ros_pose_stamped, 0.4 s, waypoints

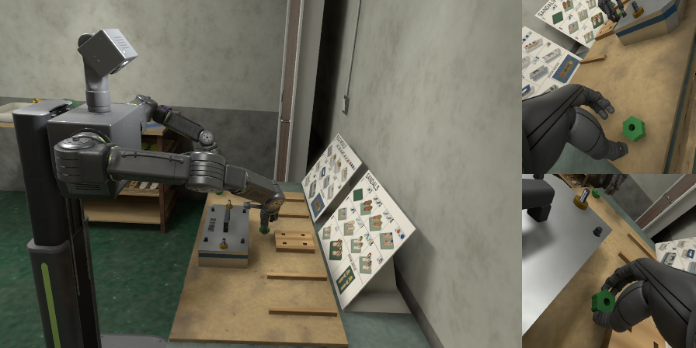R 556 88 53, 0 0 -100, 2 100 0, 27, tips 13 19 104, 20 58 105, 5 58 105, -8 34 51, -18 33 46. L 375 459 64, 0 -1 -100, -82 57 -1, 44, tips 12 -11 105, 20 -68 106, 5 -68 105, -8 -34 55, -18 -33 50. Base. Camera 486 -1098 714, 4 93 -36, 100 -2 6
right_pose: {position: {x: 0.5561, y: 0.0877, z: 0.0530}, orientation: {x: 0.009, y: 1.000, z: 0.002, w: 0.002}}
right_gripper: {position: 0.0270}
right_thumb: {thumb_x: 0.0126, thumb_y: 0.0187, thumb_z: 0.1041}
right_index: {index_x: 0.0197, index_y: 0.0582, index_z: 0.1053}
right_middle: {middle_x: 0.0048, middle_y: 0.0585, middle_z: 0.1051}
right_ring: {ring_x: -0.0083, ring_y: 0.0341, ring_z: 0.0508}
right_little: {little_x: -0.0177, little_y: 0.0332, little_z: 0.0458}
left_pose: {position: {x: 0.3746, y: 0.4592, z: 0.0637}, orientation: {x: -0.463, y: 0.887, z: -0.003, w: 0.000}}
left_gripper: {position: 0.0443}
left_thumb: {thumb_x: 0.0123, thumb_y: -0.0111, thumb_z: 0.1050}
left_index: {index_x: 0.0200, index_y: -0.0681, index_z: 0.1055}
left_middle: {middle_x: 0.0053, middle_y: -0.0680, middle_z: 0.1053}
left_ring: {ring_x: -0.0083, ring_y: -0.0337, ring_z: 0.0554}
left_little: {little_x: -0.0180, little_y: -0.0333, little_z: 0.0498}
base: {forward: 0.0000, left: 0.0000, turn_left: 0.000}

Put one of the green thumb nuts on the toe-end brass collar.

right_pose: {position: {x: 0.5629, y: 0.0737, z: 0.1077}, orientation: {x: 0.064, y: 0.992, z: 0.105, w: 0.039}}
right_gripper: {position: 0.0122}
right_thumb: {thumb_x: 0.0136, thumb_y: 0.0303, thumb_z: 0.1015}
right_index: {index_x: 0.0191, index_y: 0.0514, index_z: 0.1039}
right_middle: {middle_x: 0.0046, middle_y: 0.0535, middle_z: 0.1037}
right_ring: {ring_x: -0.0083, ring_y: 0.0346, ring_z: 0.0483}
right_little: {little_x: -0.0175, little_y: 0.0331, little_z: 0.0447}
left_pose: {position: {x: 0.3745, y: 0.4591, z: 0.0637}, orientation: {x: -0.463, y: 0.887, z: -0.003, w: 0.000}}
left_gripper: {position: 0.0445}
left_thumb: {thumb_x: 0.0123, thumb_y: -0.0109, thumb_z: 0.1050}
left_index: {index_x: 0.0200, index_y: -0.0684, index_z: 0.1055}
left_middle: {middle_x: 0.0053, middle_y: -0.0675, middle_z: 0.1053}
left_ring: {ring_x: -0.0084, ring_y: -0.0332, ring_z: 0.0553}
left_little: {little_x: -0.0179, little_y: -0.0333, little_z: 0.0498}
